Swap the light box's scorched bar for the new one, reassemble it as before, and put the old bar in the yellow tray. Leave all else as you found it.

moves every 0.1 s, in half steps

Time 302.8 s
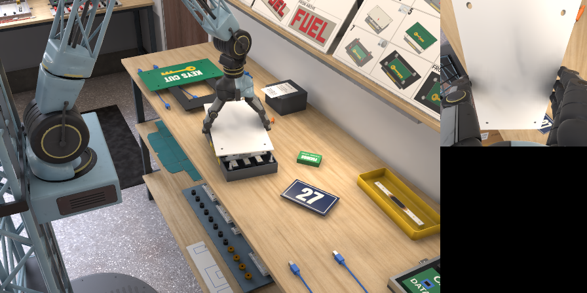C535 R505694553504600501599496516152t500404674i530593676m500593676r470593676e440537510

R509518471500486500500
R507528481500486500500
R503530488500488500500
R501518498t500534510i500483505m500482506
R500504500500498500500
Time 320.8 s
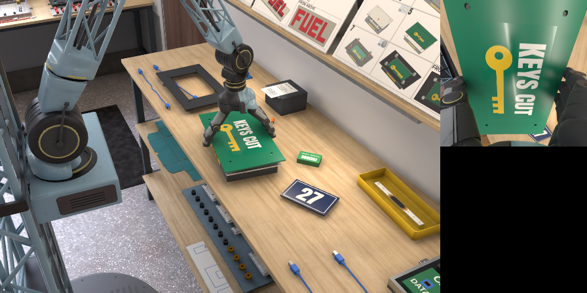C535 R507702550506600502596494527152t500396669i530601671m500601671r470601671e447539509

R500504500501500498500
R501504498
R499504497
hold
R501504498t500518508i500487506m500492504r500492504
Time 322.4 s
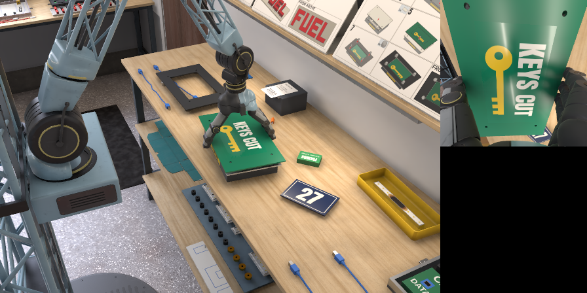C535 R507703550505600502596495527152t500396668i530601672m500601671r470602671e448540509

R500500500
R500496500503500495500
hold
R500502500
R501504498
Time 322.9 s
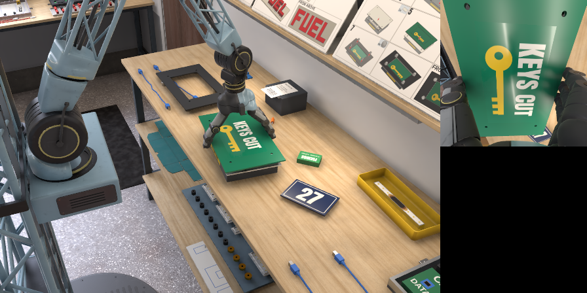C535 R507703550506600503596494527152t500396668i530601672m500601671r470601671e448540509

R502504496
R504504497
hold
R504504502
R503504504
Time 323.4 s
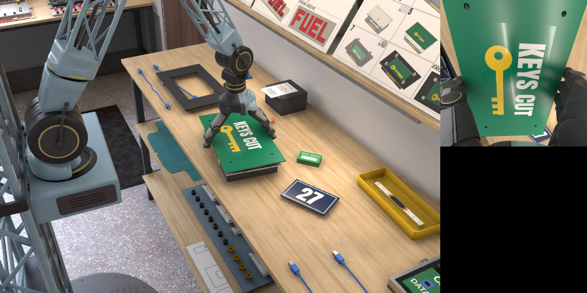C535 R507703550506600503596494527152t500396668i530600672m500601671r470601671e448540509

R500504504
Rt500519509i500489505r500493503
R496504503
hold
R496504500
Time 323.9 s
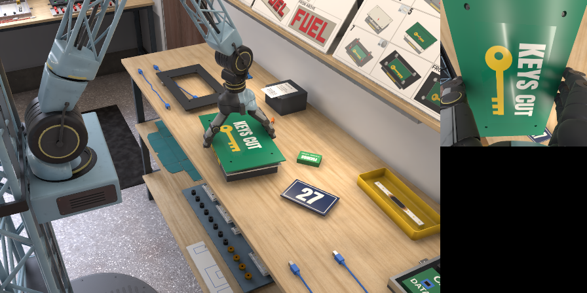C535 R507703550506600503596494527152t500396668i530601672m500601671r470602671e448540509

R495504497
R497504496
R498504495
R501504494
R503504495
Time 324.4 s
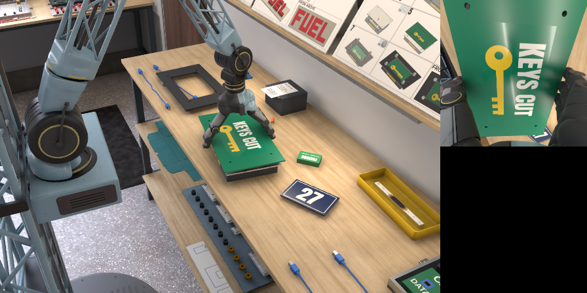C535 R506703550506600503596494527152t500396668i530601672m500601671r470602671e448540509

R505506498
hold
R502506501
R501508503
hold
hold
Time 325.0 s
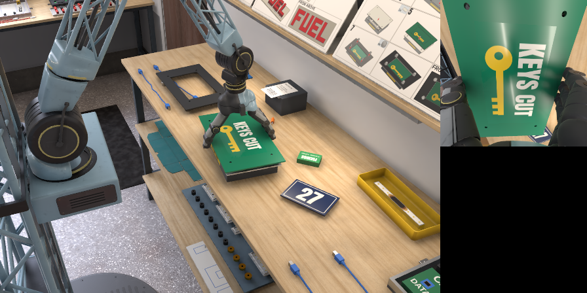C535 R507703550505600502596495527152t500396668i530601672m500601671r470601671e448540509

R500502500
R502496501503500495500t500520509
R502498501
R500502500
R500504496
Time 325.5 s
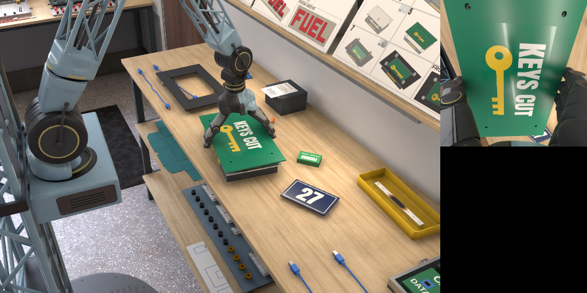C535 R507703550506600503596493527152t500397668i530601672m500601671r470602671e448539509

R503504495
hold
R505504498
R504504500
R505504503
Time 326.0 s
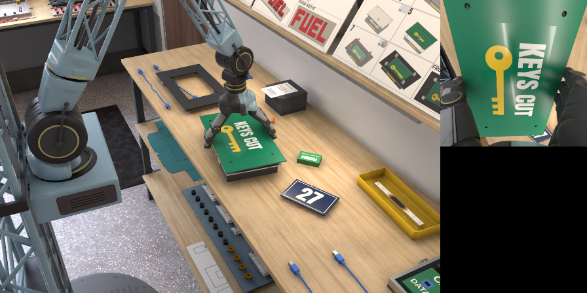C535 R507703550506600503596494526152t500397668i530601672m500601671r470602671e448540509

R502504505
R502504505
R499504506
R497504505
R496504505
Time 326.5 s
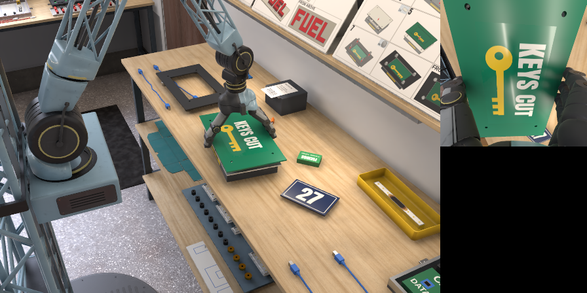C535 R507703551506600503596494527152t500397668i530601672m500601671r470602671e448540509

R495504502
R494504499
R495500497
R495498496
R496498494
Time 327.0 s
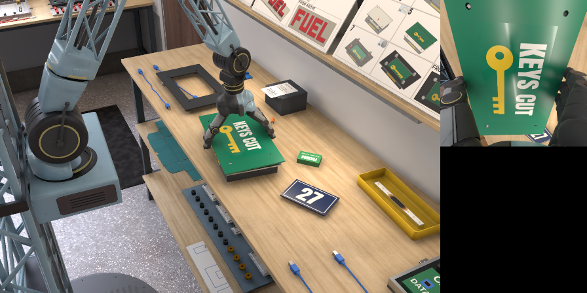C535 R506704551507600504596492527152t500398669i530602671m500602670r470603670e448540510

R499498493i500486506r500490505
R499498493
R500498491
R502498492
R504498491
R505500494
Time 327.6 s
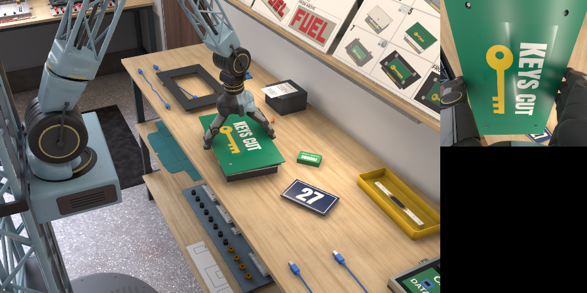C535 R506704550507600504596492527152t500398669i530602671m500602670r470602671e448540509

R504500497
R502502501
hold
hold
hold
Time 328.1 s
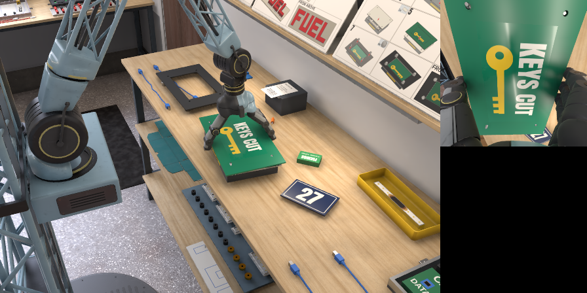C535 R507705550507600504596492527152t500398669i530602671m500602671r470602671e448540510

R501504498
R501512498
R501516498
R501514498
hold
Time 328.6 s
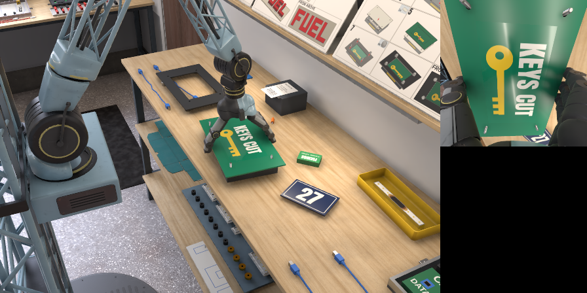C535 R507708550507600503596493527152t500398669i530602671m500602671r470602671e450541511

hold
R501506498t500513506i500490504m500493503r500493503
Rt500504502i500497501m500498501r500498501
Rt500499500i500501500m500501500r500501500
Ri500501499m500501499r500501499
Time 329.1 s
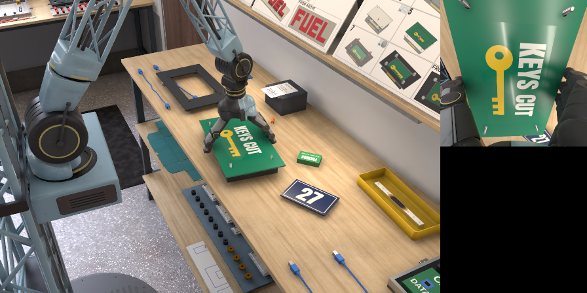C535 R507708550506600503596493527152t500395668i530603671m500603670r470604670e451542511

Rt500500499i500501499m500501499r500501499
R500500500i500501499m500501499r500501499
Rt500498497i500504497m500504497r500503497
Rt500495497i500504497m500505497r500504497
Rt500495497m500504497
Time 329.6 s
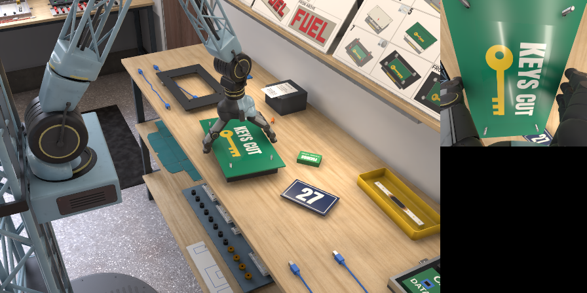C535 R507708550507600504596492527152t500393665i530607668m500607667r470607667e451542511

Rt500496497i500505496m500503497r500504497
R500496500t500497498m500502498
R500480500m500502498
R500460500t500495497i500504498m500504498r500504498
R499440502498500504500t500492494i500507496m500508496r500508496
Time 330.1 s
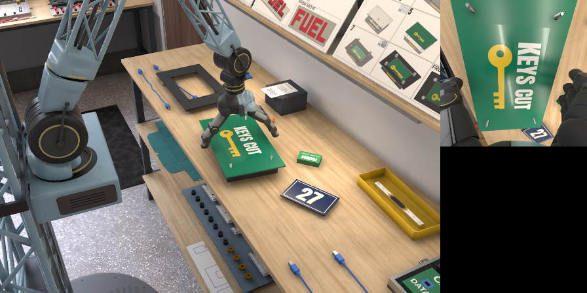C535 R507704550507600504596492526152t500389663i530611664m500610665r470610665e448540509

R500432504497500505500t500492493i500508495m500508495r500508495
R496444518497500507500i500505497
R492462536497500507500m500503498
R489480546497498507500
R488490543497498507500r500502499
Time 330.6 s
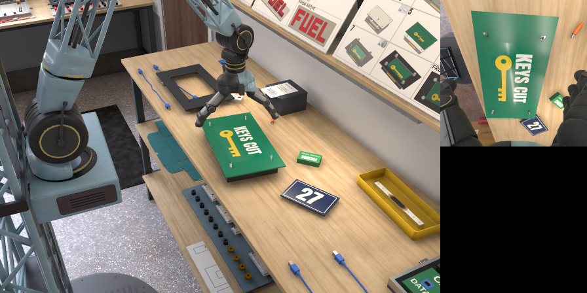C535 R505691558501600501596499527152t500381656i530619660m500618660r470617661e441536508

R492496525
hold
hold
hold
R492500523
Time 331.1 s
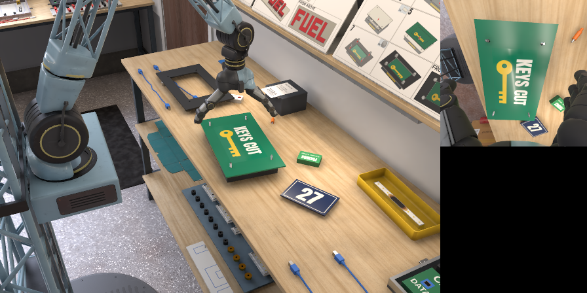C535 R504691560500600500596500527152t500381656i530619660m500618660r470619660e442537510

R480500551
R470502583500496500500
R461502605
R456502616500496500500e505518549
R454502620500494500500
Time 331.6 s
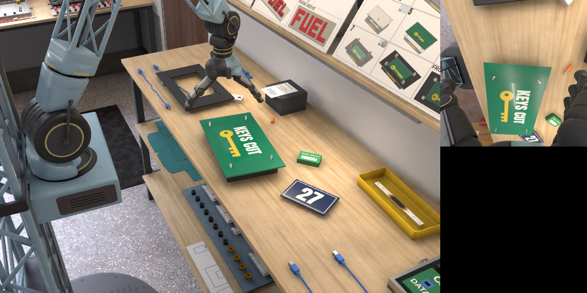C535 R495691583500600500596500529152t500381656i530619660m500618660r470619660e442540520

R455502618500494500500
R454502620500494500500
R454502620502494501500
R455502618
R457502619503496499500
